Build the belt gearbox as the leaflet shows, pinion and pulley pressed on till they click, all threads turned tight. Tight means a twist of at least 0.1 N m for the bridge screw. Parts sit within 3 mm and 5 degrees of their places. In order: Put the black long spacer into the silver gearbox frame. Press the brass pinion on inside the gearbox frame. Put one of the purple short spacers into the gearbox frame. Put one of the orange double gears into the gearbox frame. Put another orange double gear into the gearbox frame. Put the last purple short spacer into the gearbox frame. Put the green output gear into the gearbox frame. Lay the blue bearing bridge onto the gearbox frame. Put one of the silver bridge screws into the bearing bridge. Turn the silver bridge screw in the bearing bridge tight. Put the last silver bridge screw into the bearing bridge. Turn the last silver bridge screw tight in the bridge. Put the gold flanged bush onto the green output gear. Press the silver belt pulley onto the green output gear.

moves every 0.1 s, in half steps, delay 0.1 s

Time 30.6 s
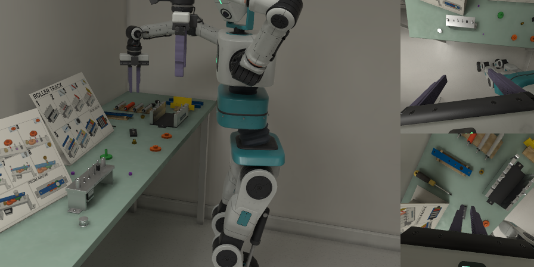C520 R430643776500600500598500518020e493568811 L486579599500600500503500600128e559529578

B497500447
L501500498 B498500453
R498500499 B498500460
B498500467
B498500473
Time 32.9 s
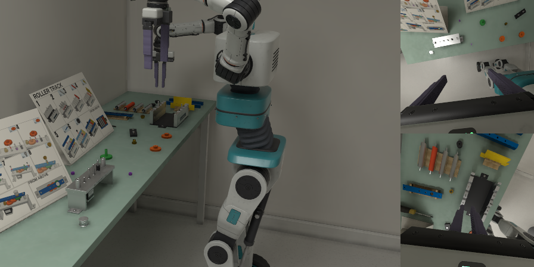C520 R455642802500600500600500494020e527568822 L468579617500600500527500596128e530531580

hold
hold
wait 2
Le494508493
hold
hold
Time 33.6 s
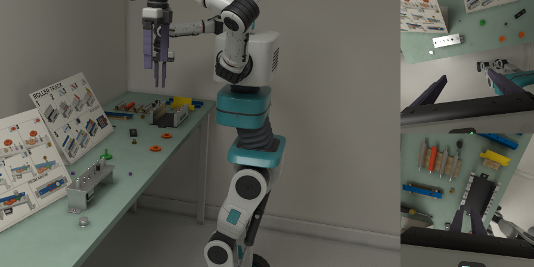C520 R455642802500600500600500494020e527568822 L468579618500600500527500596128e529533578

hold
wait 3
Le493506495
hold
L500500500
hold
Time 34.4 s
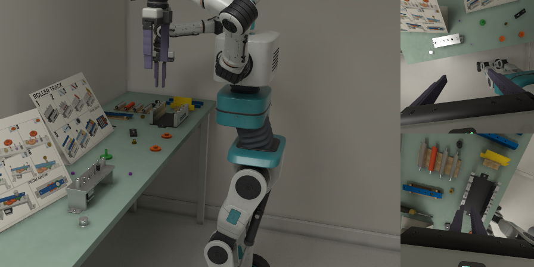C520 R455642802500600500600500494020e528568822 L468579618500600500527500596128e528534578

hold
hold
hold
Le495506496
hold
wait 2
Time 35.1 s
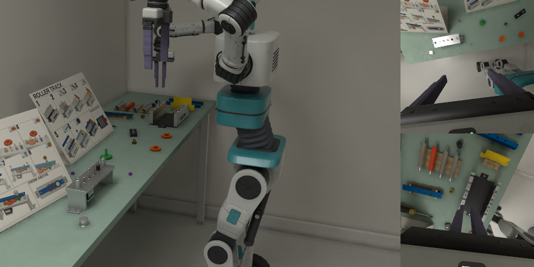C520 R455642802500600500600500494020e528568822 L468579618500600500527500596128e527535577

hold
Le505494504
Le516480515
Le525470525
Le523474524
hold
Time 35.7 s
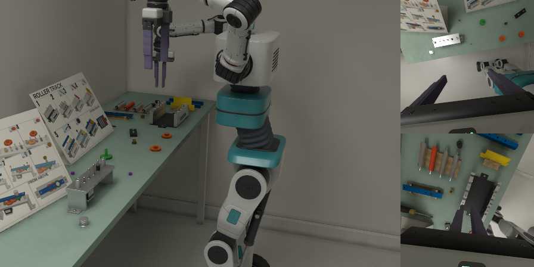C520 R455642802500600500600500494020e527568822 L469579618500600500527500596128e531531580

hold
hold
hold
hold
Le494508493
hold
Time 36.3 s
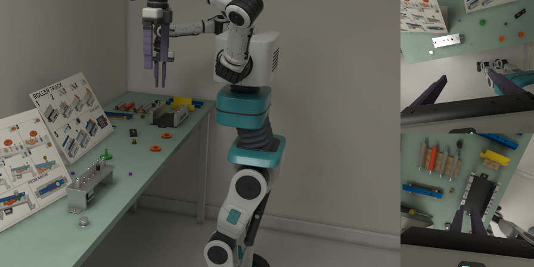C520 R455642802500600500600500494020e527568822 L469579618500600500527500596128e532529581

hold
hold
hold
hold
Le492508493
hold
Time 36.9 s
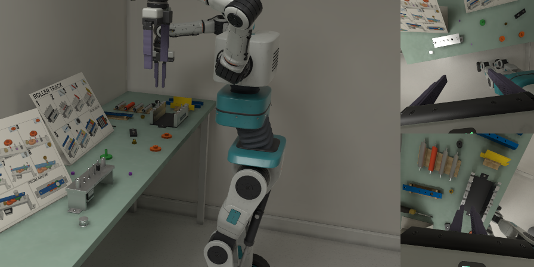C520 R455642802500600500600500494020e528568822 L469579618500600500527500596128e531530581

hold
hold
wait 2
Le492508493
hold
hold
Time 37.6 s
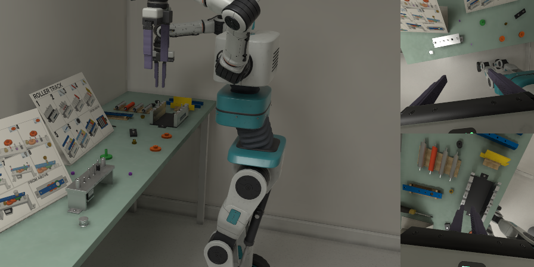C520 R455642802500600500600500494020e527568822 L468578618500600500527500596128e530532579

hold
hold
hold
Le493508495
hold
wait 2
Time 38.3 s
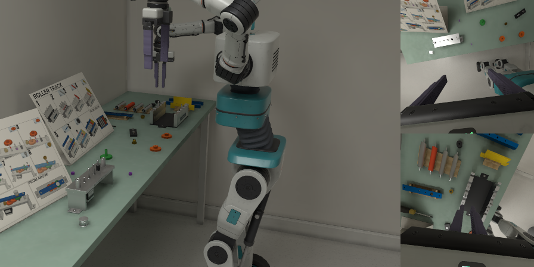C520 R455643802500600500600500494020e528569822 L469579618500600500527500596128e528534578

hold
hold
Le495504496
hold
hold
hold
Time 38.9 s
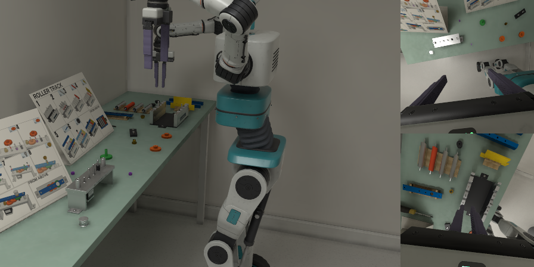C520 R455642802500600500600500494020e528568822 L468579618500600500527500596128e528534577

hold
Le511486511
Le524472522
Le523474524
hold
hold
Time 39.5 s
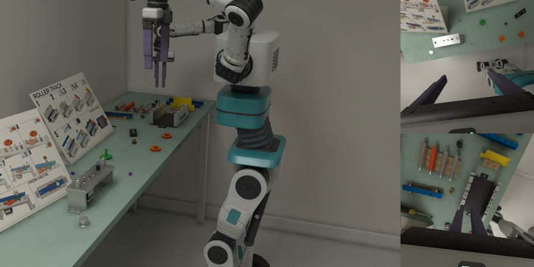C520 R455643802500600500600500494020e527568822 L469579618500600500527500596128e532530581

hold
hold
hold
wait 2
Le494506493
hold
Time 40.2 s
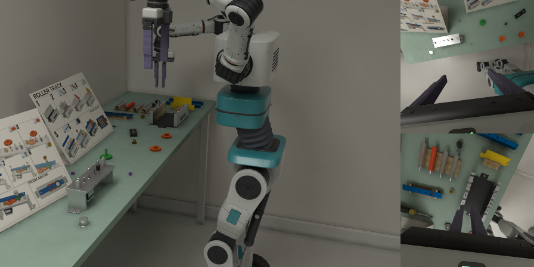C520 R455642802500600500600500494020e528568822 L468579618500600500527500596128e532530581

hold
hold
hold
hold
Le494508493
hold
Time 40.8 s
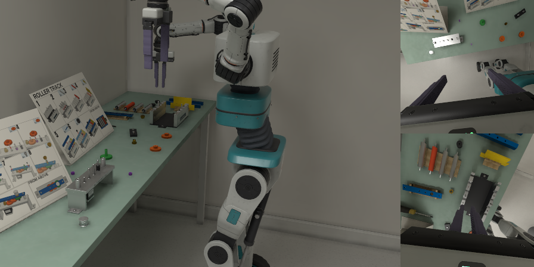C520 R455642802500600500600500494020e527568822 L469579618500600500527500596128e531530580

hold
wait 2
Le495504496
hold
Le494508493
hold
